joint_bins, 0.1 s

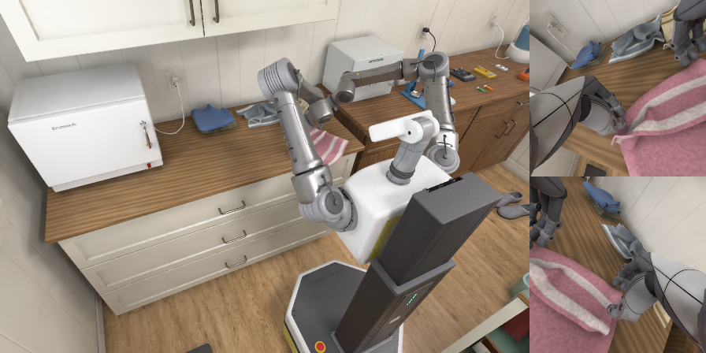R joints 112 58 -116 96 -79 29 -155, 655 -115 498, 0 0 -100, 85 53 1, 40, tips 14 23 134, 25 78 136, 7 79 136, -11 79 131. L joints 130 33 -121 102 -85 63 -61, 562 33 498, -4 -3 -100, -85 -53 5, 4, tips 17 -41 134, 25 -61 136, 6 -60 135, -11 -61 132. Torso joints 539. Base. Camera -358 633 1375, 63 -31 -71, -42 -91 3

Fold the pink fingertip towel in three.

127 127 127 129 125 126 131 99 128 128 128 128 128 128 128 128 128 128 128 128 126 126 128 129 126 127 131 9 128 128 128 128 128 128 128 128 128 128 128 128 128 128 128 128
